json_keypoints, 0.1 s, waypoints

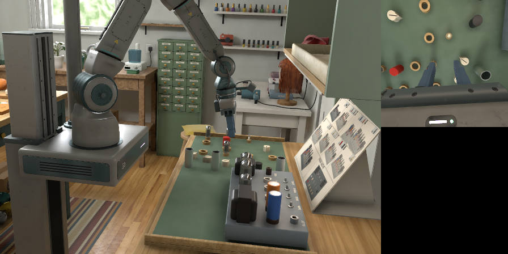R 472 185 113, 20 1 -98, 3 -100 0, 38. Base. Camera 545 -1118 496, -16 95 -28, 98 17 4
{"arm": {"points": [447.9, 183.9, 230.3, 470.8, 213.4, 112.6, 472.4, 155.8, 112.6]}, "base": [0.0, 0.0, 0.000]}

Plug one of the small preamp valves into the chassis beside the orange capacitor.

{"arm": {"points": [429.9, 208.4, 219.3, 460.3, 237.6, 103.4, 461.6, 180.0, 103.5]}}
